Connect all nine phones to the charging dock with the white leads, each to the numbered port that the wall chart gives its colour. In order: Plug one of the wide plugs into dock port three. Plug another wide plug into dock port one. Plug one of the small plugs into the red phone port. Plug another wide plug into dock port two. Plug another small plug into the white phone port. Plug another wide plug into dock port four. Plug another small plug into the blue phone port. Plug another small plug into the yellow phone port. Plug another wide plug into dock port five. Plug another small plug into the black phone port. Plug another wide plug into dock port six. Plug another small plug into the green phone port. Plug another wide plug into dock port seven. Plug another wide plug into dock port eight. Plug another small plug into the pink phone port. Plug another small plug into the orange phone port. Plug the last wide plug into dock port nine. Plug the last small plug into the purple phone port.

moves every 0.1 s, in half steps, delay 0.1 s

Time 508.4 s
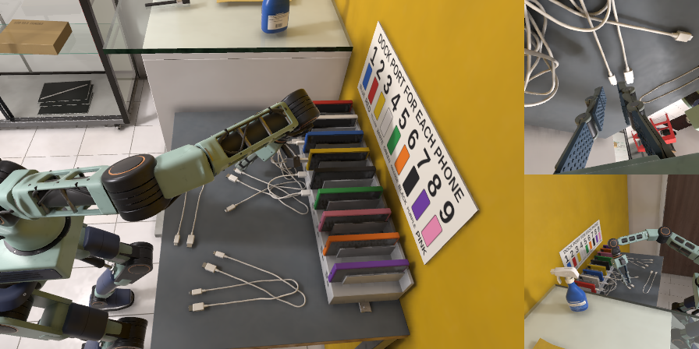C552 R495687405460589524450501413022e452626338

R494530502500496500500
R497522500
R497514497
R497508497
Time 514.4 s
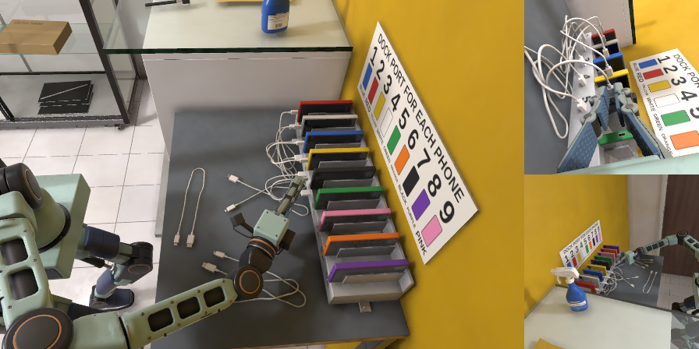C552 R529679378545500589501400500011e420655281

R511500501
R518500503
R522500502
R522500502
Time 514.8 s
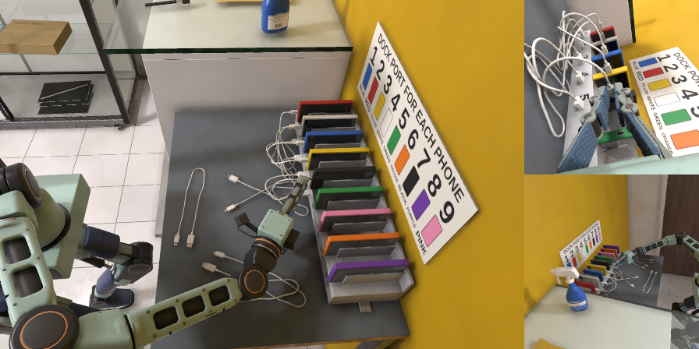C552 R531678379545500589501400500011e422655282

R523500500
R520502499
hold
R509500498
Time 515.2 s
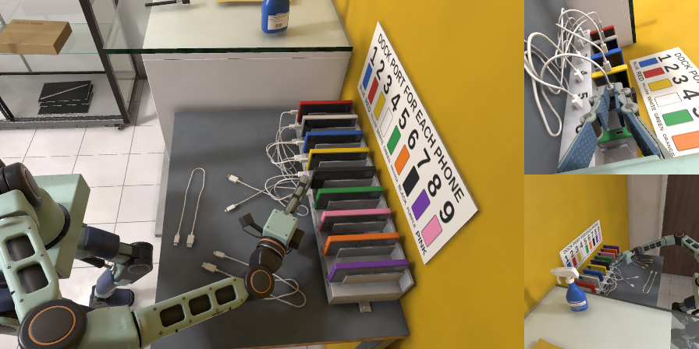C552 R533678379543500590501400500011e425655284

R503500497
hold
R502500499
hold
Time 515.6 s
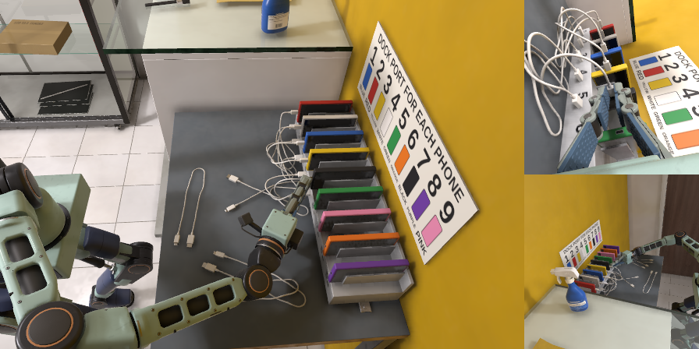C552 R533679379545500589501400500011e424655283

hold
R503500500500500500514
hold
hold
hold
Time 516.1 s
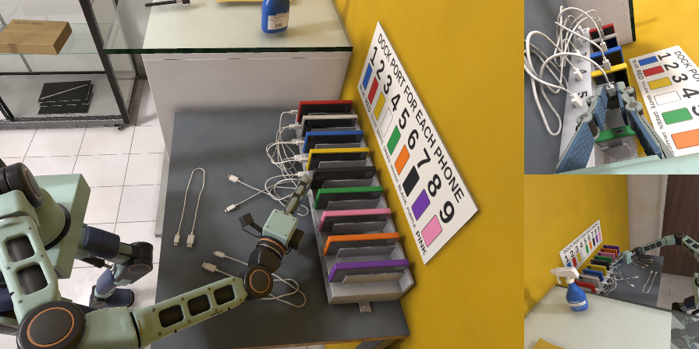C552 R533679379545500589501400500025e424655284

hold
hold
R495500491
R489500480497502500500
R482494468492504499500
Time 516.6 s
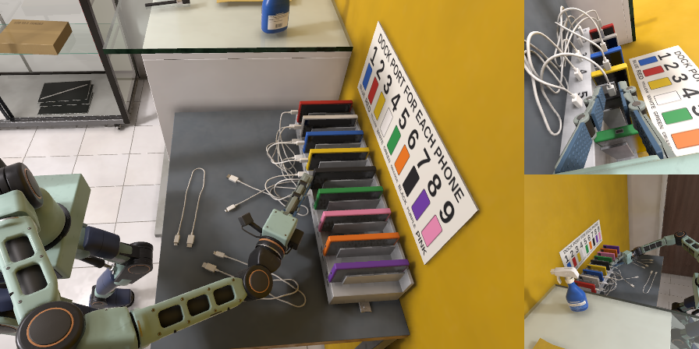C552 R533679378545500589501400500025e423655283

R477486465484506500500
R472474469473512504500
R470466475462518510500
R469464481459522520500e442334534
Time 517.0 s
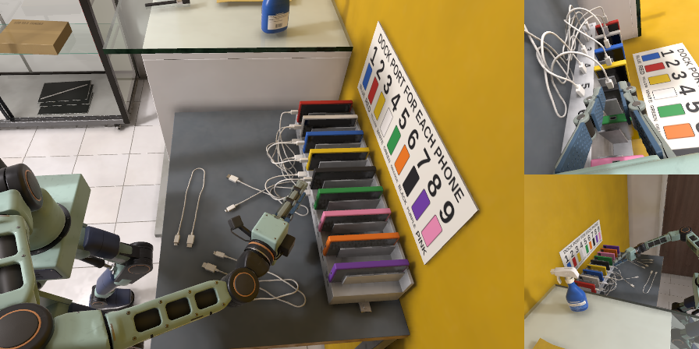C552 R528675371550512586502401512025e415643280

R471468480460526527500e446326564
R471478480467528532500
R469490481473530537500
R469504481480532539500
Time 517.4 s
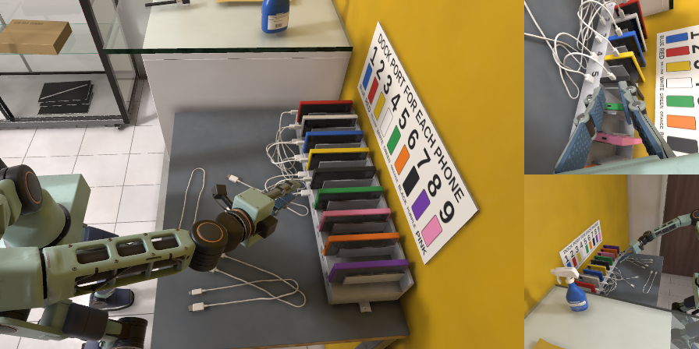C552 R522669367559541570521409535025e402606292

R471508480486536540500
R470508478492538538500
R471510480496540537500
R472510479500544536500
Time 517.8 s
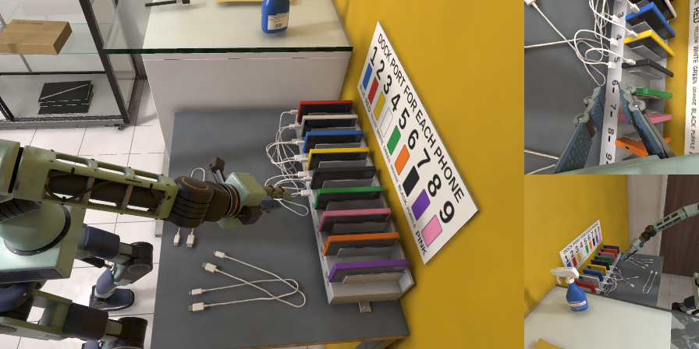C552 R515670362558568545559427534025e396582321

R474510480502544532500
R474510480503546529500
R474512480504548527500
R474512480506548526500
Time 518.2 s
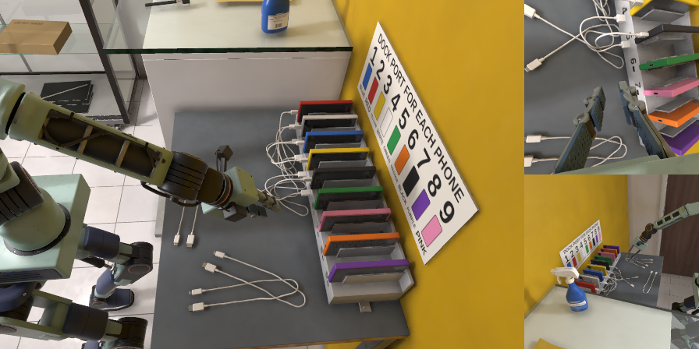C552 R509672358553581527582444509025e394576340

R474512480504550525500
R475512482503550523500
R476512483504550520500
R476512480504552520500
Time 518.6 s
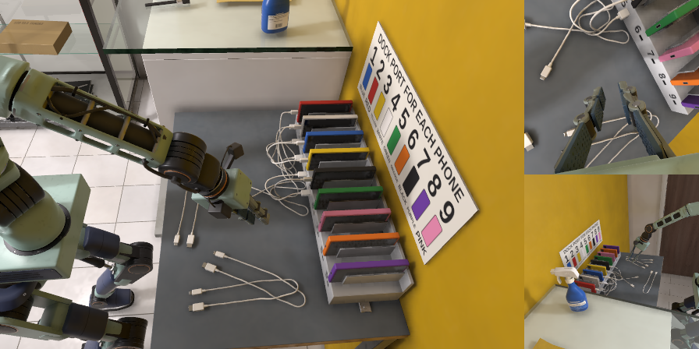C552 R503674354544589513588460474025e393574347

R476512483502554519500
R478514482502554519500
R478512482502552519500
R479512481501550520500
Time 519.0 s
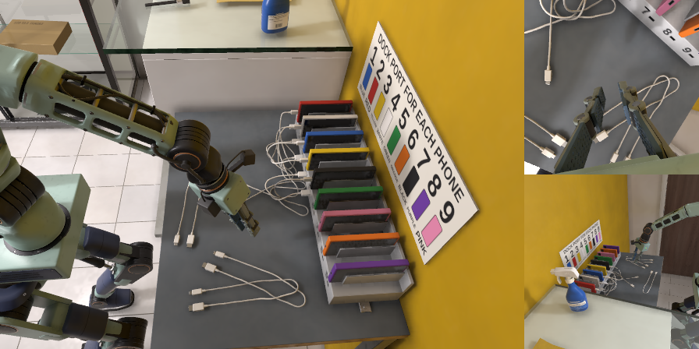C552 R498677350535594501578471444025e395574350

R478512482502550522500
R481512482502552522500
R481512479502550522500
R481512479502548522500e542518489
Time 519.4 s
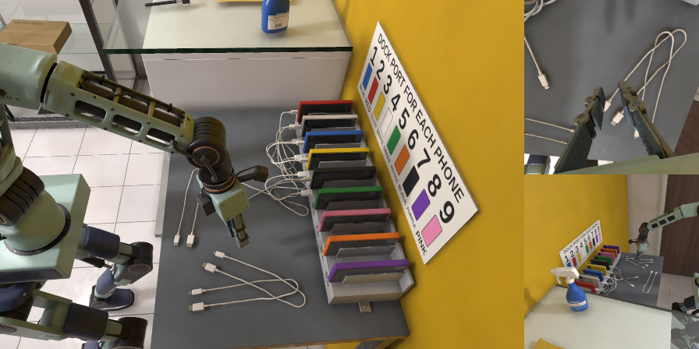C552 R493680345516598491550484415025e401577350

R481512479503548523500
R481514479503548523500e546522499
R483514483505544522500e547522526
R482512481505544522500e550524547
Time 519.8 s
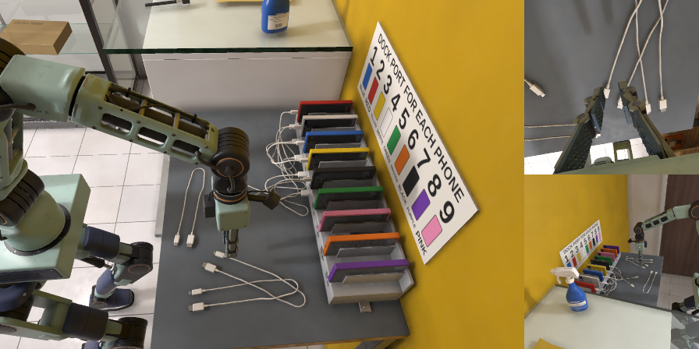C552 R489683340496600491517492402025e410581349

R481512479506546523500e556532550
R481512477509546524500e558538543
R483512475509544521500e558542533
R486508480508532517500e545536520
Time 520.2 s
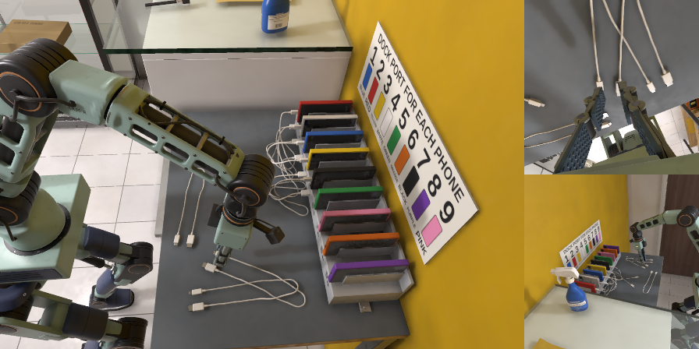C552 R485685337479598500487497401025e422588359

R489506486504522512500e533528512
R495504494502512506500e518514506
hold
R499500498
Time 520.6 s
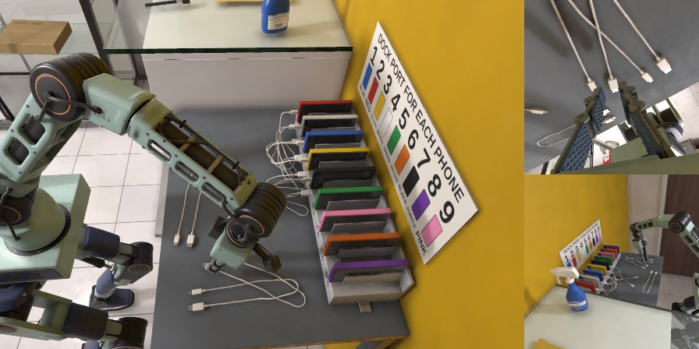C552 R482687333469594511465500406025e429593362

hold
hold
R497510500
R494522499501500502500
R494528499
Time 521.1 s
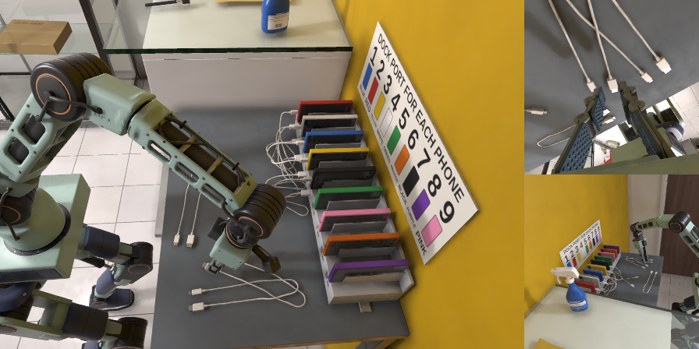C552 R482688333469594511465500406025e429593362

R496530498500498500500
R497524500
R498518501
R498510501
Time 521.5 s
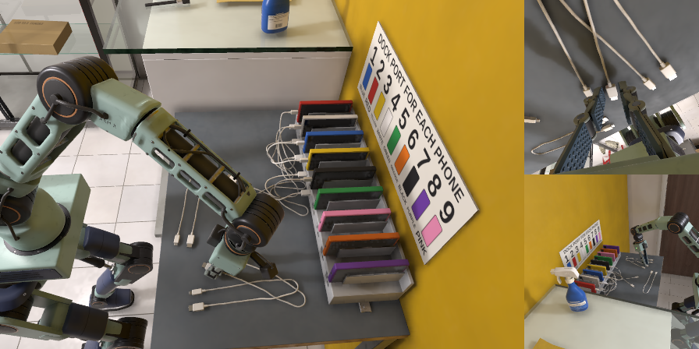C552 R481694333468594512466500406025e431595362

R500504500
hold
hold
R500500500500500500475
hold
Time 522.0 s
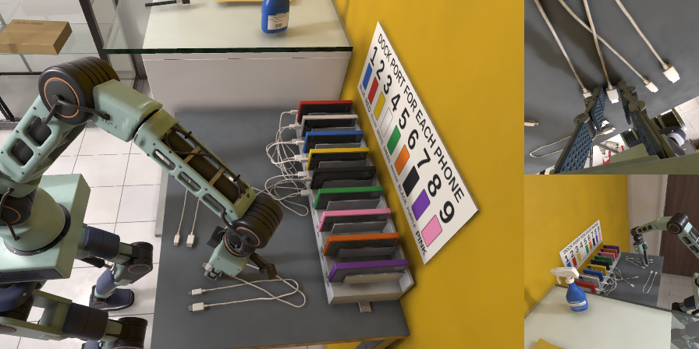C552 R481695333468594512466500406025e431595362

hold
hold
hold
hold
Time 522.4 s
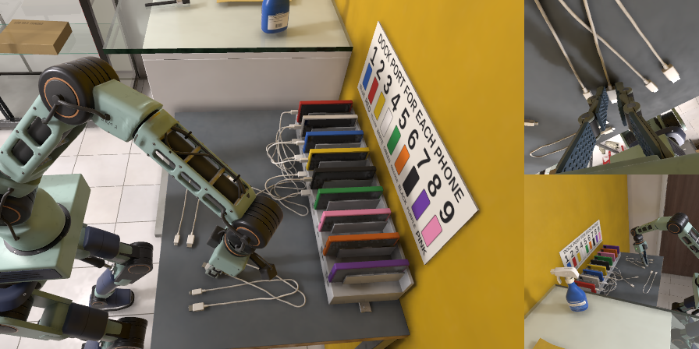C552 R481695333468594512466500406015e431595362

hold
hold
R500492500
R501484502500498500500
R505478503500488500500
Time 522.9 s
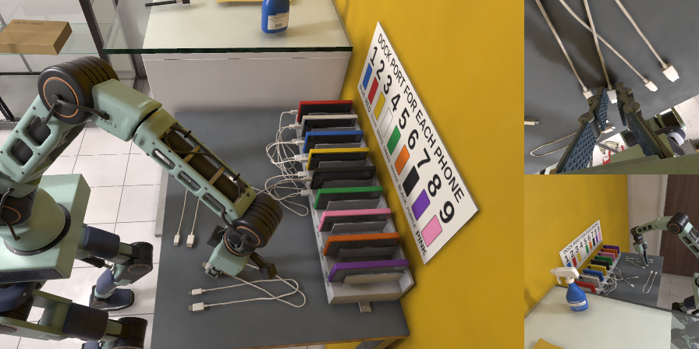C552 R481694333468594511466500406015e431595362

R512476508500476500500
R518480516500464500500
R524484520500452500500
R524486520498446501500
